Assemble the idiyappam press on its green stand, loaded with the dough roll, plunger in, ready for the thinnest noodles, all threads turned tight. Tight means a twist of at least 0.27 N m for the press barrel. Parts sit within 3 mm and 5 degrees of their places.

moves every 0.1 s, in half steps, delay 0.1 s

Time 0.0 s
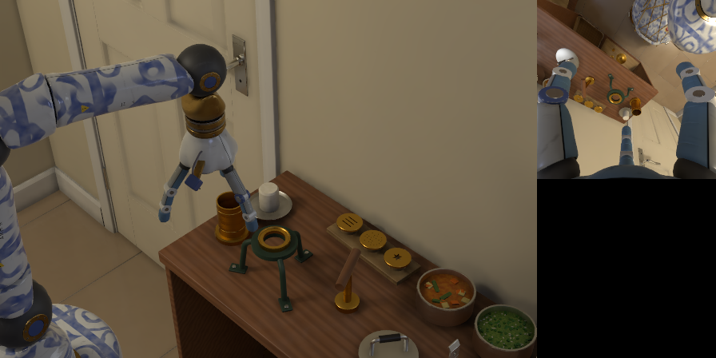C540 R472737518500600500424500565142t500418647i571541647m429541647e399678484

hold
B503499500
B512498500
B523495500
B533493499
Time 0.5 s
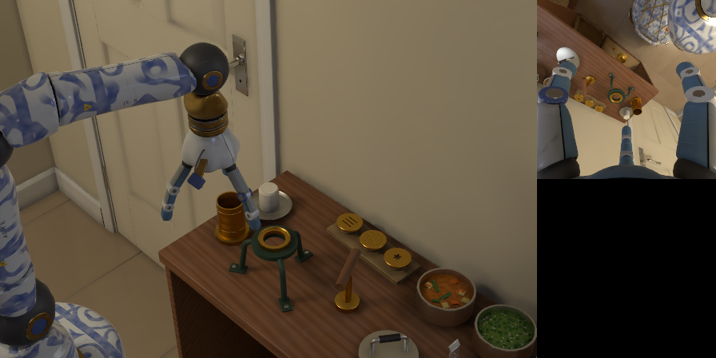C540 R474737520500600500424500565142t500418647i571541647m429541647e401678485

B537492499
B538492499
B534493500
B526495500
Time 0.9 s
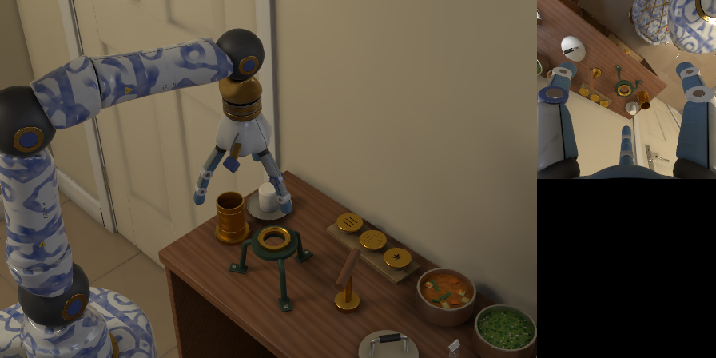C540 R487737529500600500424500565142t500418647i571541647m429541647e413678494

B515497500
hold
hold
hold
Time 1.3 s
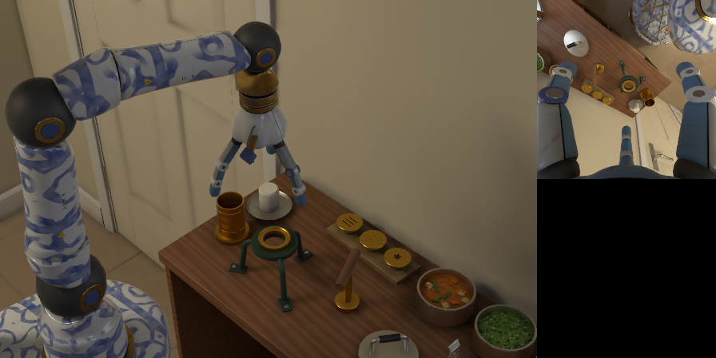C540 R492737533500600500424500565142t500418647i571541647m429541647e419678498

hold
hold
hold
R511512511500498500500t500503500i498499500m502499500
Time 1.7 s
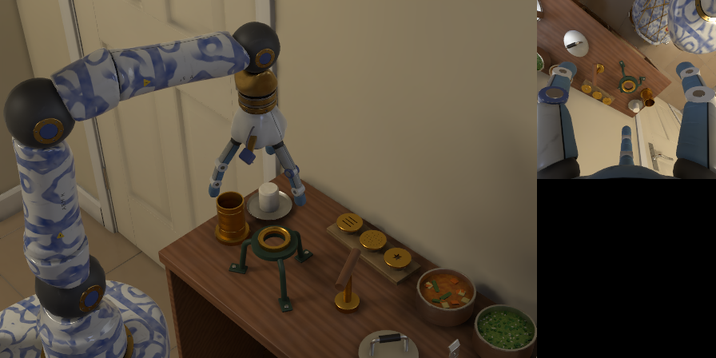C540 R492737533500600500424500565142t500418647i571541647m429541647e418678498

R524526524500496500500t500508500i493496500m507496500
R540542537500494500500t500512500i490494500m510494500
R548552545500494500500t500511500i490495500m509495500
R555562552500494500500t500508500i491495500m509495500
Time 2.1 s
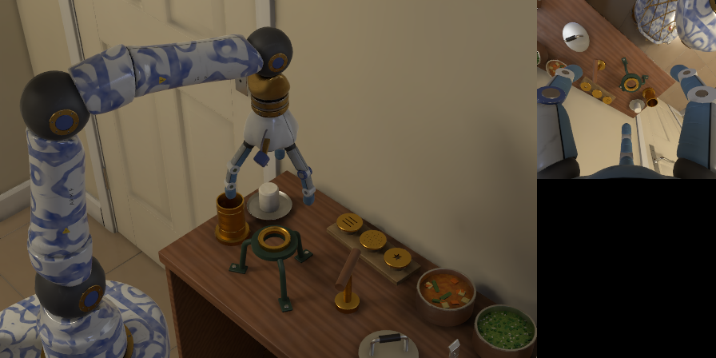C540 R499745540500600500422500562125t500430647i561535647m439535647e426679506

R560568556500492500500t500506500i491495500m509495500
R560570559501492499500t500505500i491494500m509495500
R560570559501492499500t500505500i491495500m509495500
R560572559501490499500t500506500i491494500m509495500
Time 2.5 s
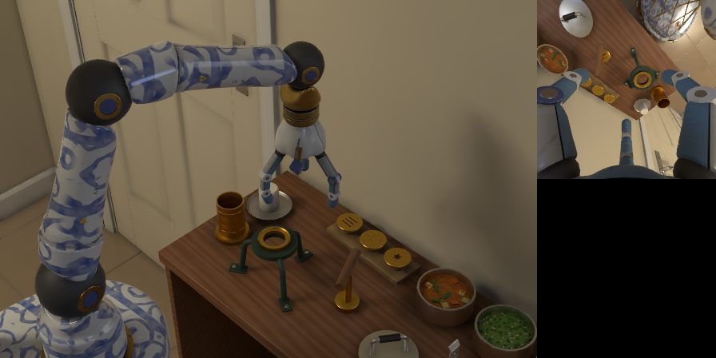C540 R510757550499600500419500558107t500436647i552530647m448530647e436682516

R561574558501490499500t500507500i490495500m509495500
R561574558501490499500t500508500i490494500m510494500
R560572556501490499500t500508500i490494500m510494500
R558574555501488499500t500508500i496497500m504498500
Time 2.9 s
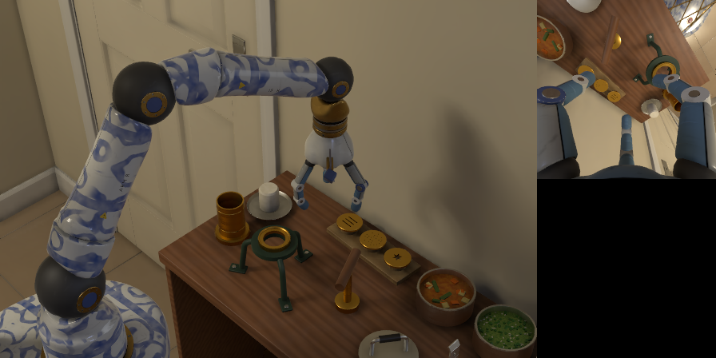C540 R524774563499600499414499551082t500446647i540523647m460523647e453694531

R555576555503488497500t500508500i496497500m504497500
R555578552503490497500t500509500m503498500
R554580553501490499500t500502499i495497499m505497499
R553584549501490499500t500513498i482490495m519489495
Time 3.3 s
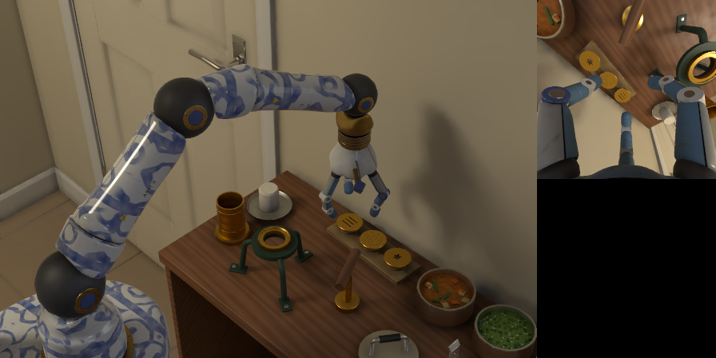C540 R534788573499600500411499545071t500454647i537521647m463521647e463705537

R547586546501490499500t500504500i499500500m501500500
R536578535501492499500t500510499i492496498m508496498
R524566521501492499500t500498501i509505502m491505502
R511548508503492497500
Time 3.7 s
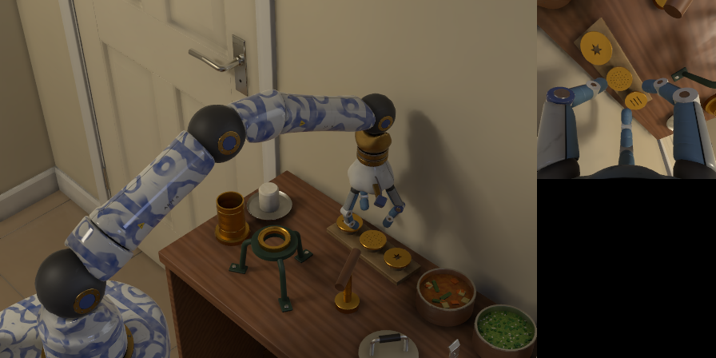C540 R544807582499600499408499538053t500463646i528516645m472517645e475725544

R504532504501494496500
R499516501500494497500e497504509
Re497502509
R500500500500498500500
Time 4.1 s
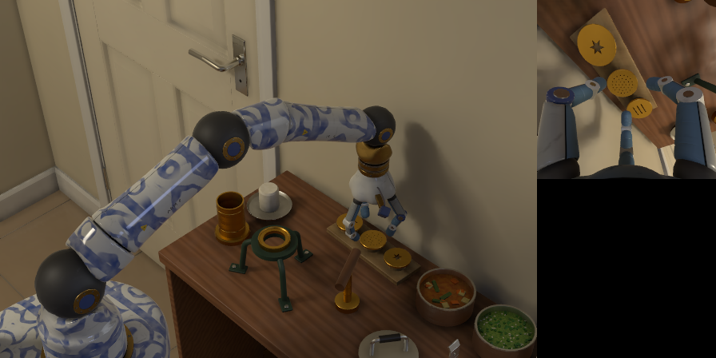C540 R544811582500600500406500534065t500459647i535520647m465520647e475727545

hold
R501500499
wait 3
R504510499
R507520499
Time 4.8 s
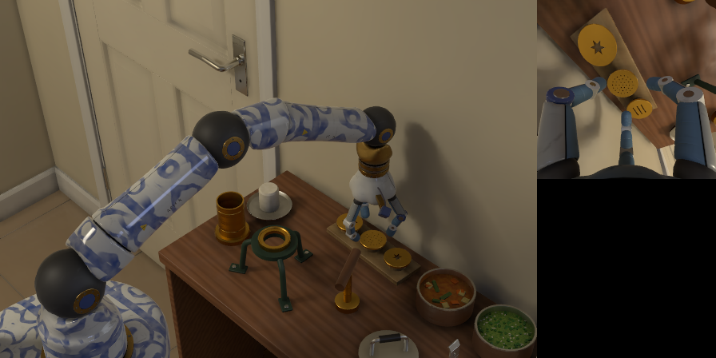C540 R544811582500600500406500534065t500459647i535520647m465520647e475727545

R508530500
R506534500
R503528500
R500520500
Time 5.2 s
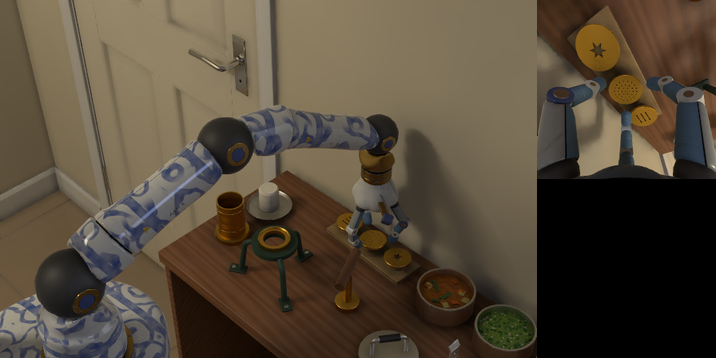C540 R546817582500600500406500534065t500459647i535520647m465520647e477731545

R500510500
hold
hold
R499500499
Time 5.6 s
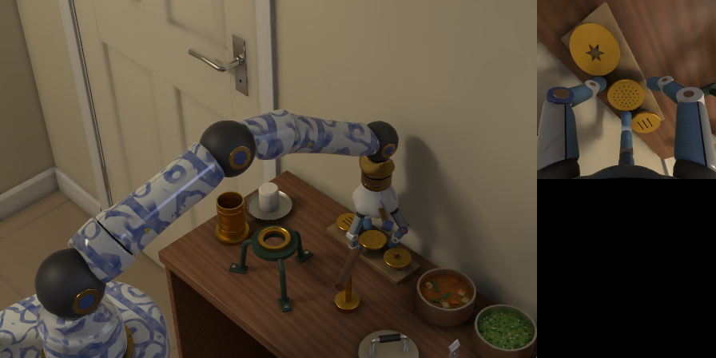C540 R546820582500600500406500534065t500459647i535520647m465520647e478732546

hold
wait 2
Rt500505500i495497500m505498500
Ri491495500
Rt500506500i495498500m505498500
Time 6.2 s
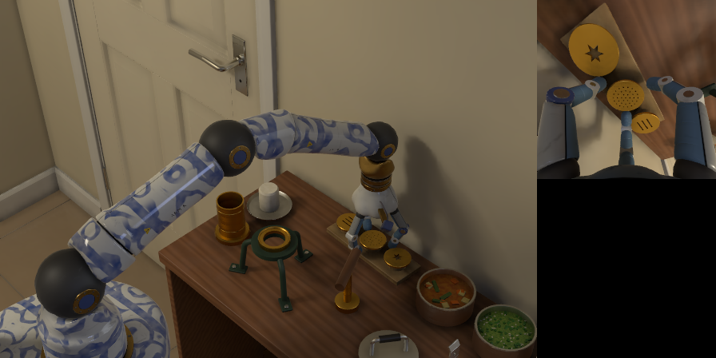C540 R546820582500600500406500534064t500460647i535520647m465520647e477732546

Rt500506500i495498500m504497500
Rt500506500i497499500m504497500
Rt500502499i497498499m503498499
Rt500504498i493495498m507496498
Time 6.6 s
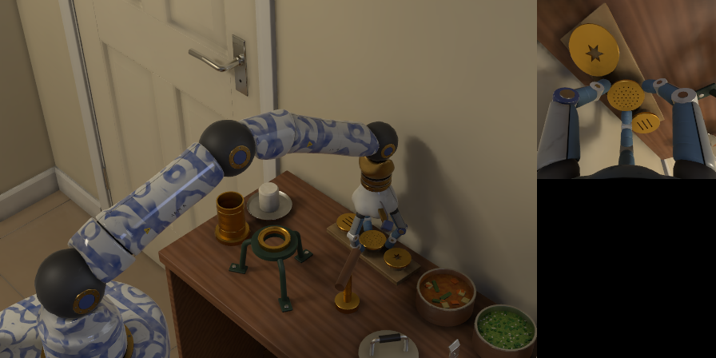C540 R546820582500600500406500534052t500467647i529517647m470518647e477732546

Rt500505498i492495497m508495497
hold
hold
R500492500
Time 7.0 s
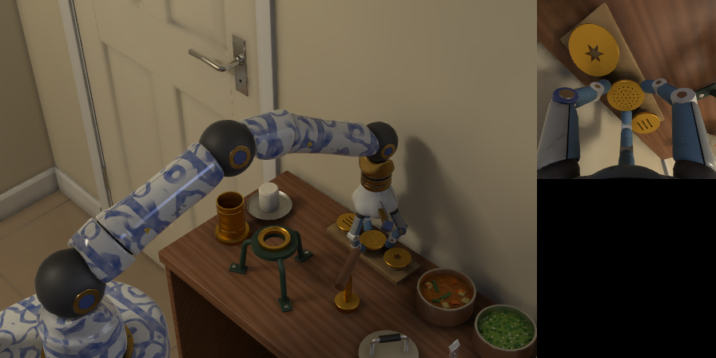C540 R546820582500600500406500534050t500466646i528516646m471517646e477732546

R500482500
R500462500
R499442501
R483426494
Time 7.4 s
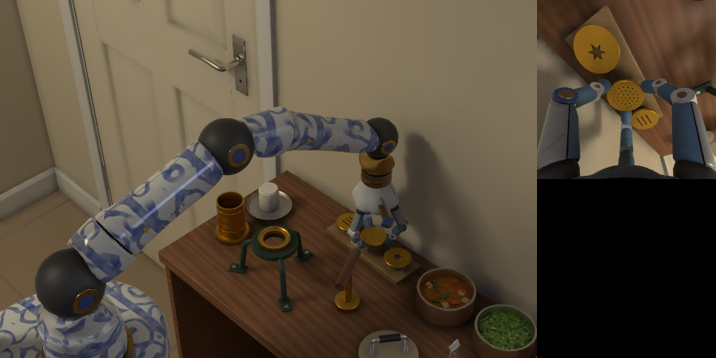C540 R546816582500600500406500534050t500466646i528516646m471517646e477730545

R456416488
R429418478
R409432472
R399448471e419406476
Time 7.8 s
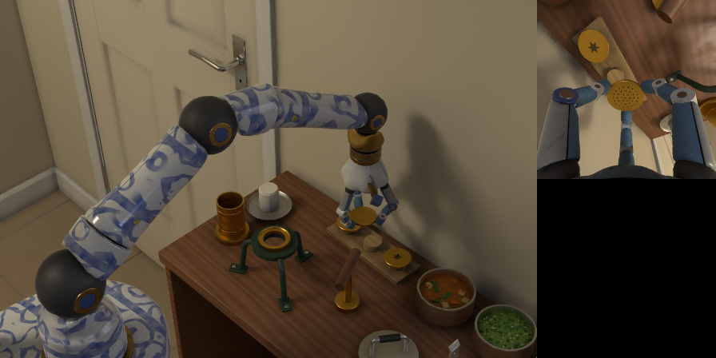C540 R535798579501600500406501534050t500466646i528516646m471517646e465709541

R395458469e418416472
R392466467e419424465
R388474465
R397484468
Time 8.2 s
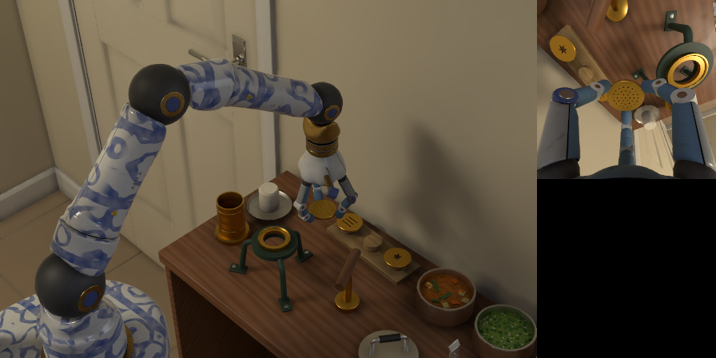C540 R516791574501600501406501534050t500466646i528516646m471517646e452696536

R414494474
R438504481
R460510486
R479510493
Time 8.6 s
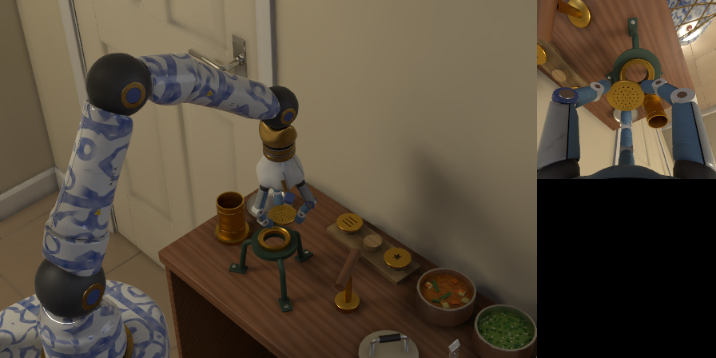C540 R497790568501600500406501534050t500466646i528516646m471517646e439686528

R493506499
R497504500
hold
hold
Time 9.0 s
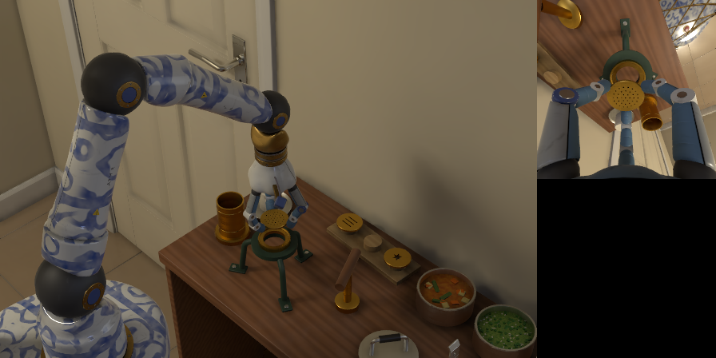C540 R496791567500600500406500534050t500466646i528516646m471517646e439686528

hold
R500508492
R499518487
R498522484
R499522487
